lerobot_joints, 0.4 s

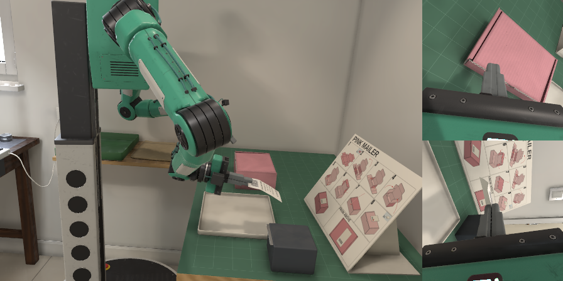R joints 41 52 -115 118 -51 -98 33, 420 -286 149, 96 -19 -18, 18 -3 98, 0. L joints -9 25 -25 123 1 -64 51, 474 183 139, 66 -13 -74, 15 -94 29, 0. Torso joints 794. Base. Camera 134 -1263 577, 16 94 -29, 99 -15 5
{"right_j1.pos": 40.6, "right_j2.pos": 52.0, "right_j3.pos": -115.4, "right_j4.pos": 117.7, "right_j5.pos": -50.6, "right_j6.pos": -98.1, "right_j7.pos": 32.8, "right_grip.pos": 0, "left_j1.pos": -9.2, "left_j2.pos": 24.7, "left_j3.pos": -24.8, "left_j4.pos": 123.2, "left_j5.pos": 1.1, "left_j6.pos": -64.2, "left_j7.pos": 51.4, "left_grip.pos": 0, "t1.pos": 794.1, "forward.pos": 0.0, "left.pos": 0.0, "turn_left.pos": 0.0}

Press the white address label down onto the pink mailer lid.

{"right_j1.pos": 36.4, "right_j2.pos": 38.6, "right_j3.pos": -108.0, "right_j4.pos": 114.4, "right_j5.pos": -48.5, "right_j6.pos": -102.3, "right_j7.pos": 23.0, "right_grip.pos": 0, "left_j1.pos": 0.5, "left_j2.pos": 23.2, "left_j3.pos": -26.0, "left_j4.pos": 119.1, "left_j5.pos": 10.1, "left_j6.pos": -75.8, "left_j7.pos": 47.9, "left_grip.pos": 0, "t1.pos": 795.5, "forward.pos": 0.1, "left.pos": 0.0, "turn_left.pos": 0.0}
